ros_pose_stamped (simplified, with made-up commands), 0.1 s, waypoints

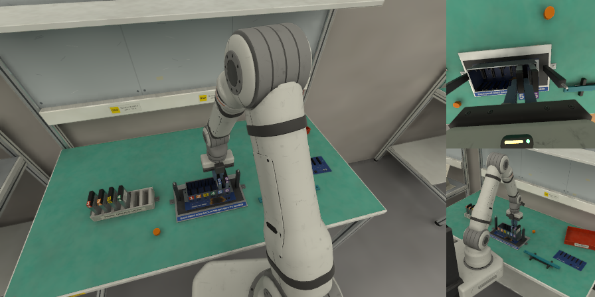R 475 141 113, 0 -1 -100, 19 -98 1, 13. Base. Camera 4 146 775, 68 -4 -73, -5 -100 0
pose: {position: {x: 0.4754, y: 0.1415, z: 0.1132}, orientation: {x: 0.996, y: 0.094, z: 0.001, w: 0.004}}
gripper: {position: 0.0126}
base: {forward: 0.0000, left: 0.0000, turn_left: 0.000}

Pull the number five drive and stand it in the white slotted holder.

pose: {position: {x: 0.4747, y: 0.1406, z: 0.1351}, orientation: {x: 0.995, y: 0.097, z: -0.006, w: 0.004}}
gripper: {position: 0.0000}
